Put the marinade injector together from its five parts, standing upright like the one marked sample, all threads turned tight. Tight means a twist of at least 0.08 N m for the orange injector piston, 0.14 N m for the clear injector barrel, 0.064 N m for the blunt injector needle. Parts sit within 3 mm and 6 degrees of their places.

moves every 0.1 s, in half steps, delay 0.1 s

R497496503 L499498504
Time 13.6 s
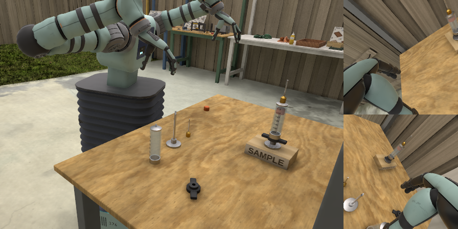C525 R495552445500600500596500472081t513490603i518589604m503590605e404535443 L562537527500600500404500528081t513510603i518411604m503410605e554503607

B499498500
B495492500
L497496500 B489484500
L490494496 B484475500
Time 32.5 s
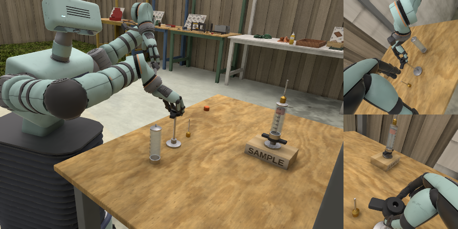C525 R512590452527589537581500441023t513513604i513559606m505538553e444556385 L484560501500600500451500587081t513510603i518411604m503410605e472538592

R497498500
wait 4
R497498497
hold
hold
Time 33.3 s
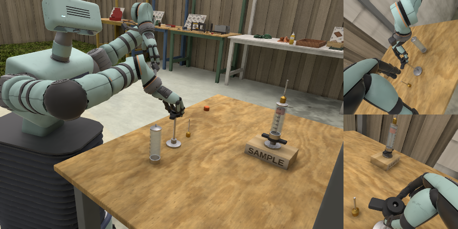C525 R511591452526589537581500441023t513513604i513559606m505538553e444557385 L484560501500600500451500587081t513510603i518411604m503410605e472538592

hold
hold
Li501500500
Rt502508499i500492498 Lm501500500
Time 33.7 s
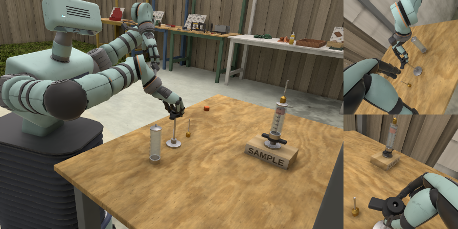C525 R511591452526589537581500441023t513513604i513559606m505538553e444557385 L484560501500600500451500587081t513510603i518411604m503410605e472538592

Li502500500m502500500
hold
hold
hold
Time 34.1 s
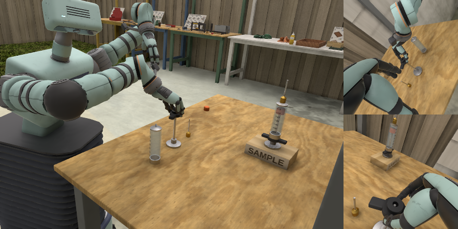C525 R511591452526589537581500441023t514513604i512558605m505538553e444557385 L484560501500600500451500587081t513510603i520411604m505410605e472538592

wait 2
R497504500
R497516500t499508499 L499498501t500498501i500505501m500503500
R497534500 L510504507500496500500t500492501i500511501m500508500
R497548500 L525514515500492500500t500488501i500514501m500512500
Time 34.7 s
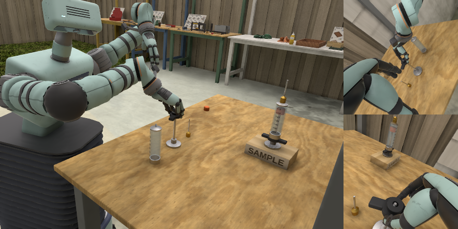C525 R511593452527589537581500441023t514513604i512558605m505538553e445558384 L484560501500600500451500587081t513510603i520412605m505411605e472538593

R497558500 L547528529500484500500t500488501i500512500m500512500
R497562500e504536499 L568542542500478500500i500504500m500512500
R494562503e504536499 L581548550501474499500t500495499i500504500m500505500
R487556507e504536501 L585552551501472499500t500497498i500504500m500505500
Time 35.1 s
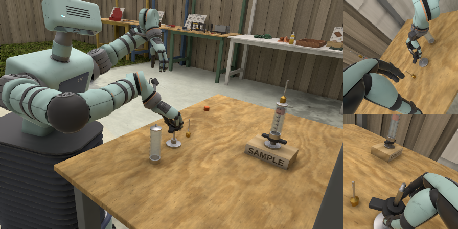C525 R511606452526589537581501441023t513513604i512558605m505538553e445565384 L495566507499600499442500581058t513497606i520427606m505425605e470542597

R468534519500494500500e504524504 L585554551501470499500t500502500i500501500m500501500
R450510534500490500500e504508504 L585554551501470499500t500494500i500505500m500507499
R444500540500490500500e508502509 L584556553500470497500t500499500i500501500m500502500
R453496537500490500500e508500509 L585556551500472497500
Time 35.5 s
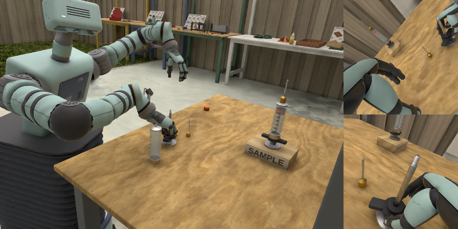C525 R507614455526589537582500443023t513513604i512559605m505538553e446570384 L512577517499600500427499568054t513496605i520429606m505429605e468547602

R471498522e506502506 L585560551501472499500t500501500i500500499m500499501
R490500507t501506500i501494499e501502501 L584562550501470499500t500488499i500506499m500506499
Rt500502500i500498500 L581562547500470497500t500499500i500499500m500499500
Rt500499500i500501500 L580564545500472497500t500500499m500498500
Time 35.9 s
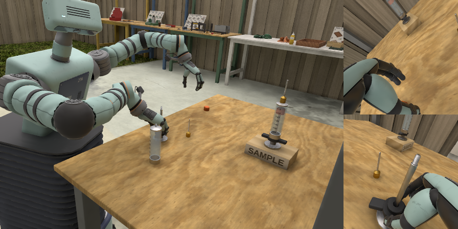C525 R499614462524589539585500448023t513513604i512559605m505538553e448569386 L533593530499600500413499549047t513491605i520433605m505432605e469552602

Rt500499500i500501500 L574568543500472497500t500504500
R499498499501500499500t500498500i500502500 L564566538500474497500i500499500
R496496499510500493500t500498500i500502500 L542552523500480497500
R493492498519500488500t500496500i500504500 L520534512500488497500
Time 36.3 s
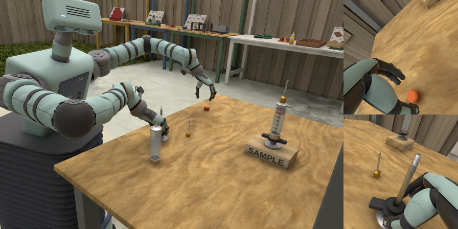C525 R499614462524589539585500448025t513512605i512560606m505538553e447570386 L548606539499600499405499532048t513491604i520430605m505431605e474557599

R492492497524500485500t500498500i500506500m500499502 L506514503
R492492497529500484500t500501500m500499505 L499502499501498499500
R493492498526498484500m500499506
R494494497522498485500m500500505e474542478
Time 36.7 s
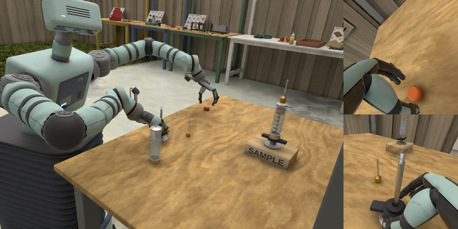C525 R498613462533578553585500448030t513509605i512566606m505537555e442576380 L553613542500600500403500525048t513491605i520431605m505430605e476559598

R496496499514500492500m500500504 L499496499
Rm500500503
hold
hold
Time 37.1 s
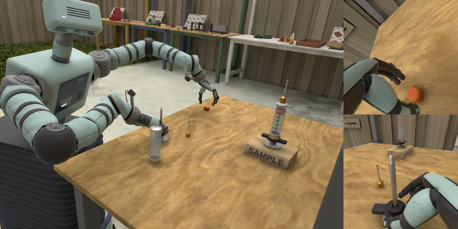C525 R498612462537570561585500448029t513511605i512567606m505537561e439581377 L553613542500600500403500525048t513491605i520431605m505430605e476560598

hold
hold
L497496497
hold
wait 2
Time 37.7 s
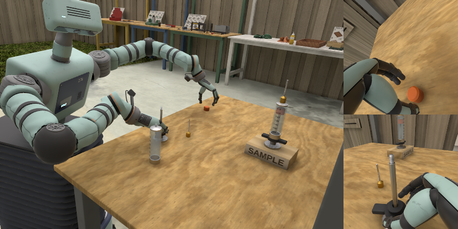C525 R498612462537570561585500448029t513511605i512567606m505537562e438581377 L553613541500600500403500525048t513491605i520431605m505430605e476560598

Rt500505500i501495500e499512501 L497506497t500495500i500505500m500505500
L499518496
Rt499505500i500495500 L500524497t500495500
Rt500505500i500494500 L499526499t500495500
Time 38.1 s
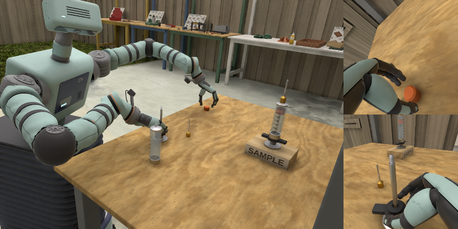C525 R498612462537570561585500448023t513514605i513563606m505537562e438582377 L553616541500600500403500525041t513488605i520435605m505434605e476560598

R497498500t500504500i500494500 L497516500t500499500i500502500m500502500
Rt500504500i500494500 L497504500t500496500i500505500m500505500
Rt500505500i500494500 Lt500496500m500505500
R497498500t500505500i500499500 Lt500495500i500505500m500505500
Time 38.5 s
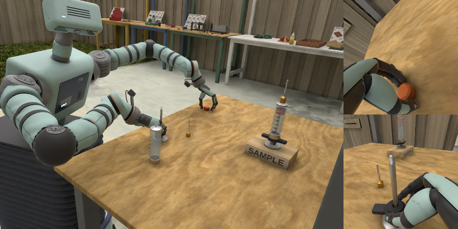C525 R498612462537570561585500448016t513519605i513558606m505537562e438583377 L553620541500600500403500525034t513484605i520438605m505438605e477562598

R497500500t500505500 Lt500495500i500505500m500505500
R497504500t500504499i501492498 Lt500495500i500505500m500505500
R497506500t501511497i502484496m500500498e497522503 Lt500495500i500505500m500505500
R499508501t501518494i503477492m500500497e497530503 Lt499500500i500505500m500505500
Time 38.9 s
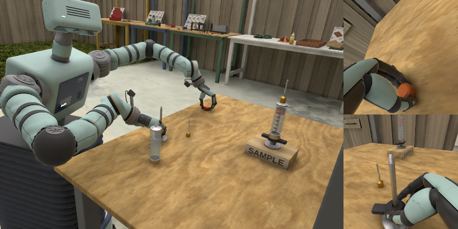C525 R498613462537569561585500448013t514521605i513557606m505537562e438583377 L553620541500600500403500525023t513479605i520444605m505444606e477562598

R499508501t501520493i503477491 Lt500495499i500502499m500502499
Rm500500497 Lt501486496i499505498m500505497
Lt502478493i499507497m500507496
Rm500500497 Lt502479493i499509497m500508496
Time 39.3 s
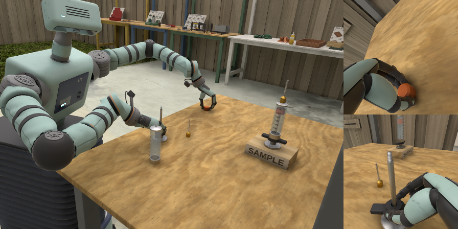C525 R498613462538569561585500448012t515522604i515556606m505537559e438586377 L553620541500600500403500525021t513479605i520445605m505445605e477562598

L499494499t502480493i499510497m499509496
L499480499i498511497
Rm500500498 L496464496500498500500
L482444478500488500500e503476492
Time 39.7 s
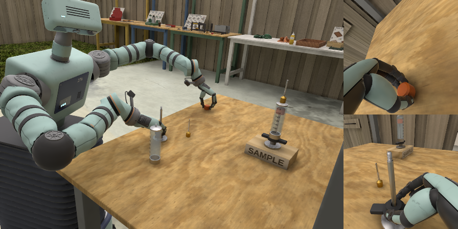C525 R498613462538569561585500448012t516522604i516556606m505537556e437586377 L553617541500600500403500524019t513476604i520444605m505445605e477561598

L467428454500476500500e510470482
Rm500501498 L452430433500470500500e522472468
Re501504501 L444440418500466500500e531472454
Re503504500 L440448411500466500500e537468440
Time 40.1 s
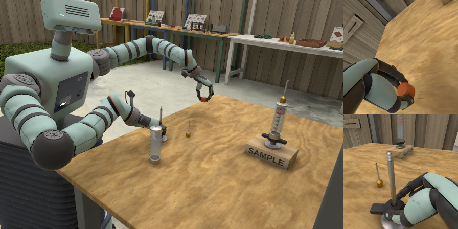C525 R498613462538569561585500448012t516522604i516556606m505537554e437586377 L545603529500600499400500506019t513476604i520444605m505445605e478556595

L437452408501466501500
L437454408501466501500
L435458407501466501500
L434460405501466501500
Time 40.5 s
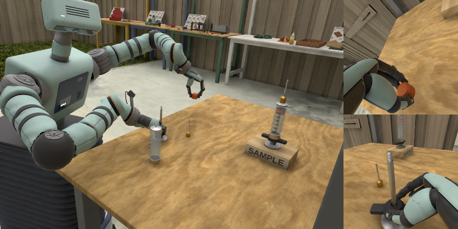C525 R498613462538569561585500448013t516522604i516556606m505538553e437586377 L531594510500600500402500480019t513476604i520444605m504445605e486547580

L434462405500466500500
L434466408500466500500
L434468408501466501500
L434470405500466503500e459430368
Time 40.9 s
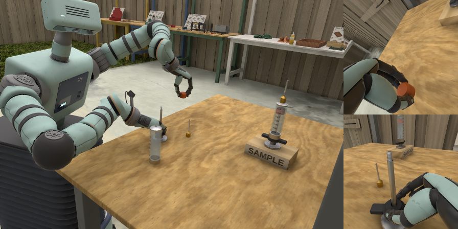C525 R498613462538569561585500448013t516522604i516556606m505538553e438586377 L517586489500600500411500455019t513476604i520444605m504445605e488534556

L434476405499466501500e435428366
L435484410499468499500e433452373
L442492420499472499500e441478387
L460506444500478500500e456494417
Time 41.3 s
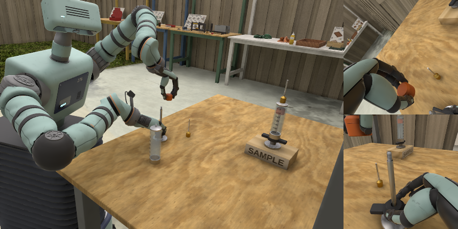C525 R498613462538569562585500448013t516522604i516556606m505538553e438586377 L503582469500600500425500434019t513476604i520444605m505445605e475519527

L477514470499486501500e473502449
L490510490e489504477
hold
hold
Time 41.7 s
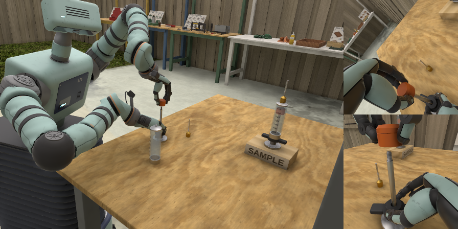C525 R498613462538569562585500448013t516522604i516556606m505538553e438586377 L499585462500600500431500427019t513476604i520444605m504445605e467518515

hold
hold
L499500504
L500500506
hold
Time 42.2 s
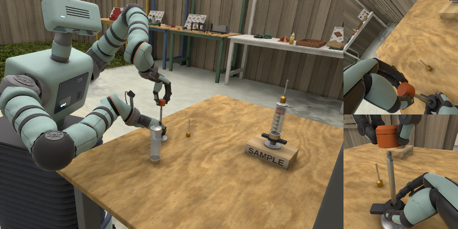C525 R498613462538569562585500448013t516522604i516556606m505538553e438586377 L499585462500600500431500428019t513476604i520444605m504445605e467518515

hold
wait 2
L499500504
L499504504501500499500
L499504504t503482494i499513496m500509497
